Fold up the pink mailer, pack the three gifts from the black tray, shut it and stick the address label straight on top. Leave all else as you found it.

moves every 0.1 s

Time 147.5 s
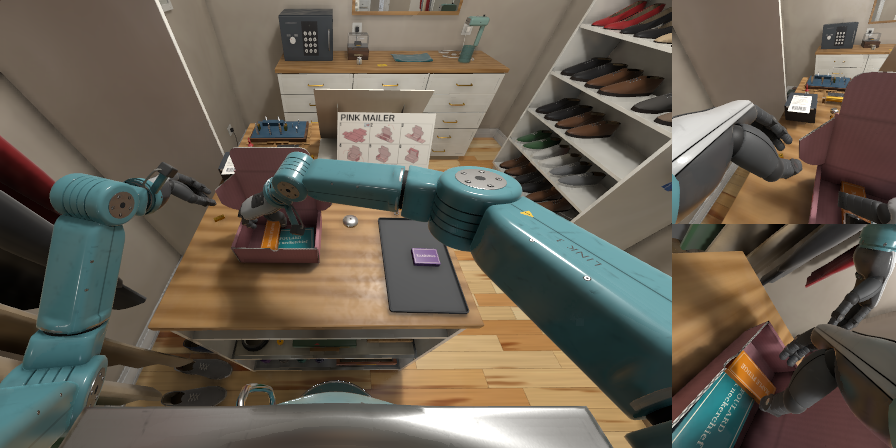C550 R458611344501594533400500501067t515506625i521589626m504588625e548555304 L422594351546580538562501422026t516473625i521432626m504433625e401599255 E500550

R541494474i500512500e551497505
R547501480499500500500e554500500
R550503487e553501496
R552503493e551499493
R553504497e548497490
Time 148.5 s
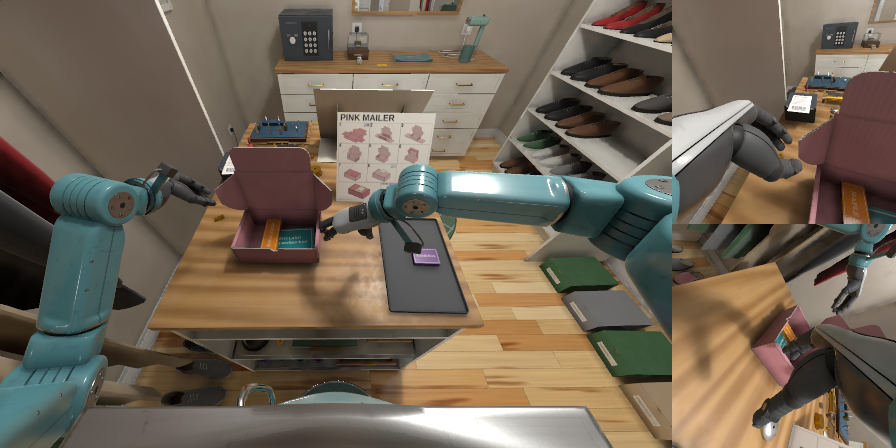C550 R508611334500594533400500501093t515493624i522601626m504600625e601553294 L422594351546580538562501422026t516473625i521432626m504433625e401599255 E500550

R552504500
R552505500
R552505500e530494472
R552504500e528492471
R552504501
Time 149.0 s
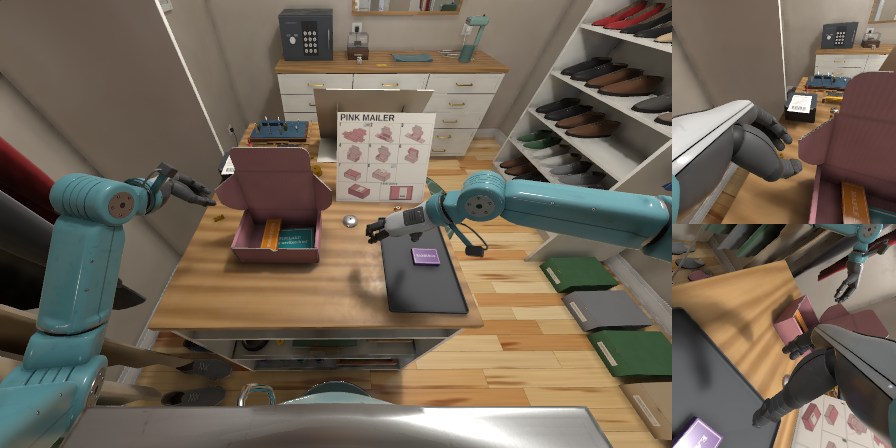C550 R539613333500594533400500501093t515493625i522601626m504600625e619550279 L422594351546580538562501422026t516473625i521432626m504433625e401599255 E500550

R552508500
R549512500
R538517500
R526520500
R513514501
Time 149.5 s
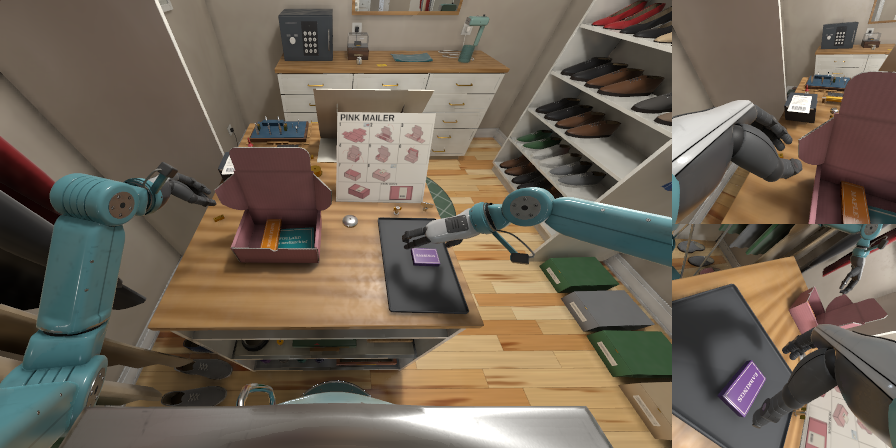C550 R561621333500595532400500501093t515493625i522601626m504600625e626551267 L422594351546580538562501422026t516473625i521432626m504433625e401599255 E500550

hold
hold
hold
hold
R513499492
R523497486
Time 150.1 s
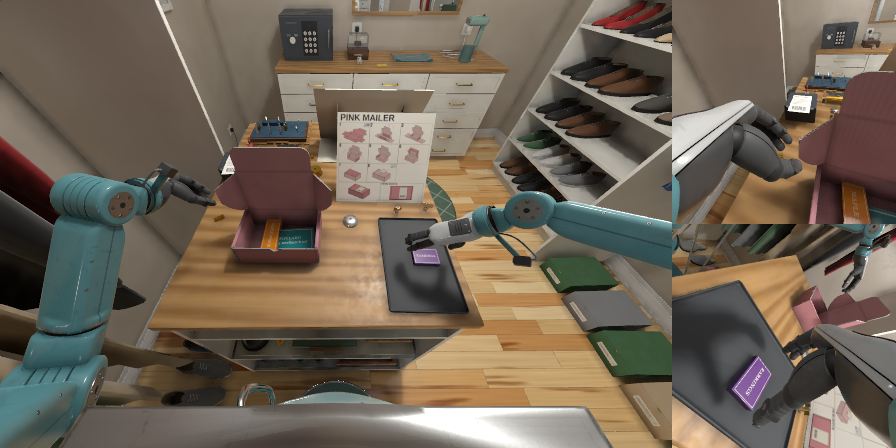C550 R563622333500595532400500501092t515493625i522601626m504600625e627551265 L422594351546580538562501422026t516473625i521432626m504433625e401599255 E500550

R509491492500501500500
R487487504
R483498510500501500500
R491511508e494504511
R498512503500501500500e496501507
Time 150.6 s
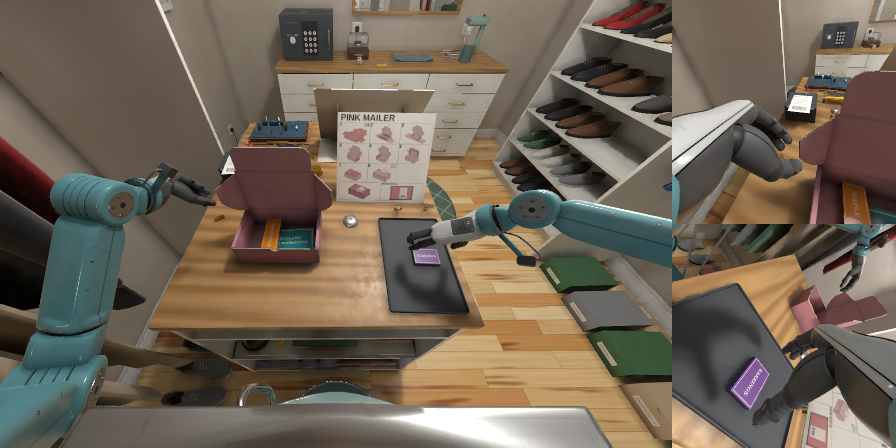C550 R563621332501595532400500502093t515493625i522601626m504600625e627551265 L422594351546580538562501422026t516473625i521432626m504433625e401599255 E500550

hold
hold
hold
R500512500t500502500i500499500m500497501
R500524500500501500500t500501500i499500500m500499500
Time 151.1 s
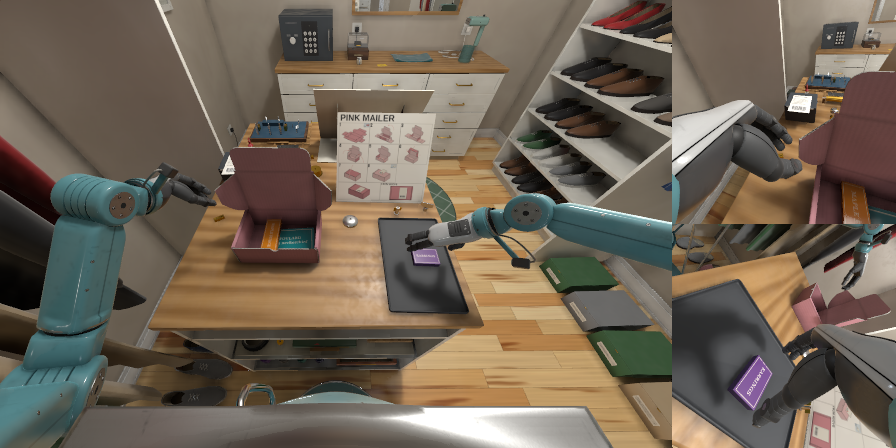C550 R563624333501594533400500503092t515493625i522600626m504600625e626552267 L422594351546580538562501422026t516473625i521432626m504433625e401600255 E500550

R500529500t500506501i499497500m500497500
R500525500t500502500
R500515500t500504501
Rt500499499i500501499
R500501500t500501500i501500500m500498500
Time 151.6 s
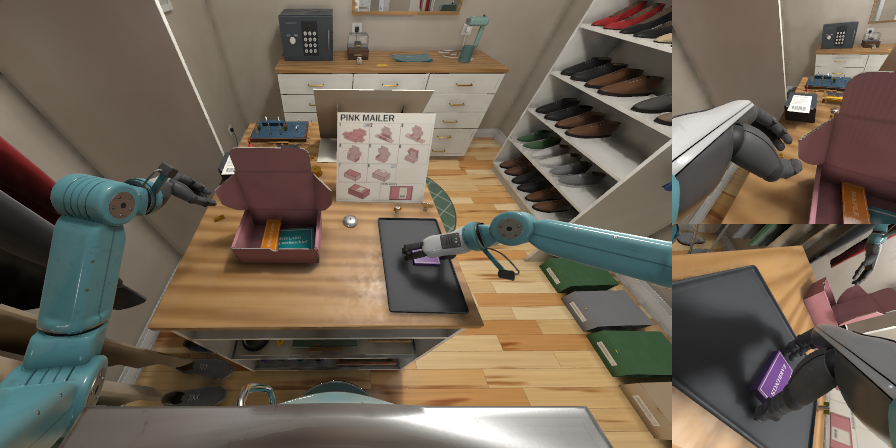C550 R563634333501595532400500504085t515498625i521597626m504597625e624556268 L422594351546580538562501422026t516473625i521432626m504433625e401599255 E500550

Rt500506501i500496501m500497500
Rt500502500i500496500m500495500
Rt500506499i500491499m500491500
Rt500506499i500492499m500489500
Rt500508499i500491499m500495500
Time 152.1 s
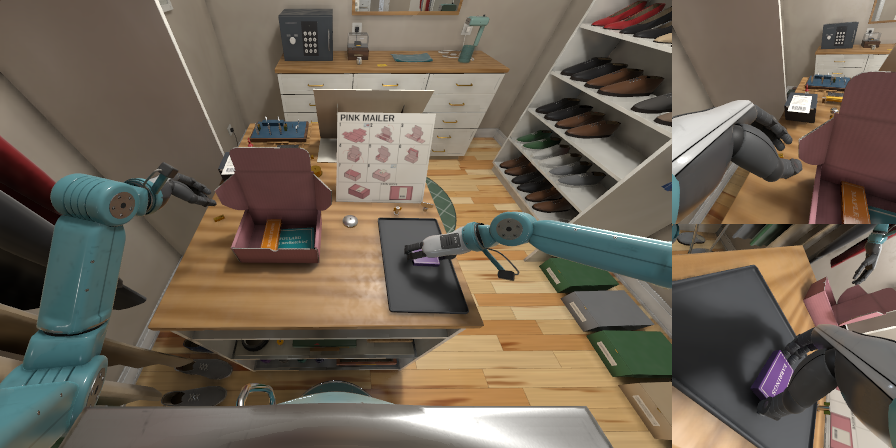C550 R563634333501595533400500504068t515504625i521588625m504587625e624556268 L422594351546580538562501422026t516473625i521432626m504433625e401599255 E500550

Rt500503500i500495500m500495500
Rt500503500i500498500m500499500
Rt500509500i500495500m500497499
Rt500516500i500491500m500496499
Rt500516500
